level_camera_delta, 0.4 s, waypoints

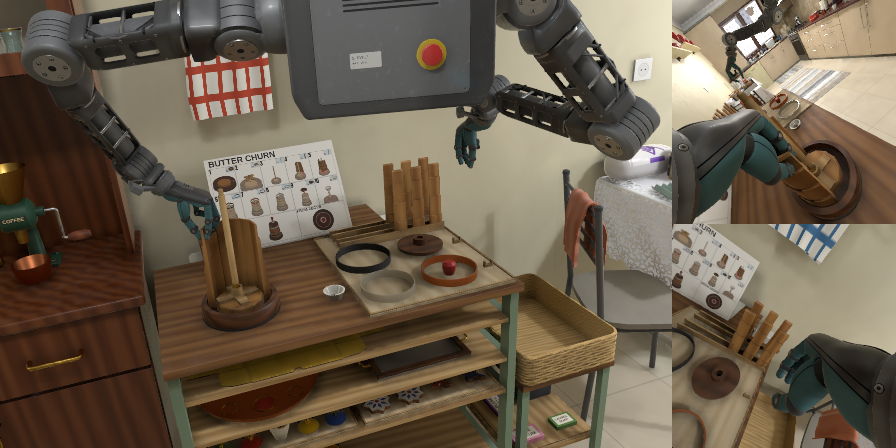R 314 477 1522, 0 100 0, -22 0 97, 24, tips 15 28 124, 24 66 125, 6 66 126, -10 41 66. L -359 533 1290, 11 99 0, -98 10 -14, 3, tips 15 -36 124, 25 -52 126, 6 -56 125, -10 -43 56. Base. Camera 749, -3 38 92, 100 8 0

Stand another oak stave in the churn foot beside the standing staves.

R500500500500500500501i500500500r500500500 L502509501499500501497t503482493i496511495m499508496r500500500 B500500500
